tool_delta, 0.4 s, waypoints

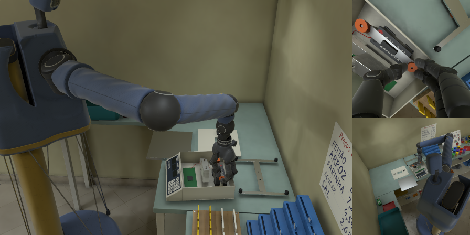R 196 961 1170, 0 100 0, 65 0 -76, 14, tips 0 -20 176, 15 17 177, -15 17 177. Base. Camera 1048, 0 49 87, 100 1 0

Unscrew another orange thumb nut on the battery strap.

R500501500500500501499t500500500i500500500m500501500 B500500500
